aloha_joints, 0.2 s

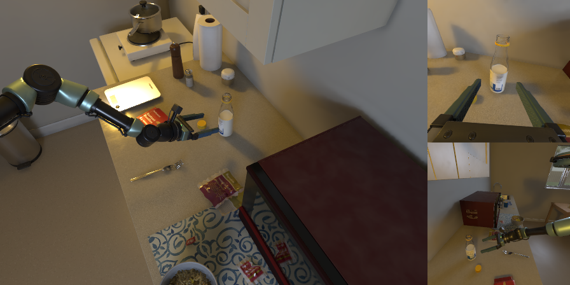R joints -47 89 128 86 4 -44 57, 708 122 110, 91 17 -38, 18 -98 0, 80. Torso joints 700. Camera 432 -485 833, 27 56 -78, 89 -45 -1
[-0.820, 1.556, 2.239, 1.494, 0.076, -0.774, 1.001, 1.00, 0.700]

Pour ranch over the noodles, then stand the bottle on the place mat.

[-0.817, 1.553, 2.238, 1.486, 0.075, -0.771, 1.001, 1.00, 0.700]
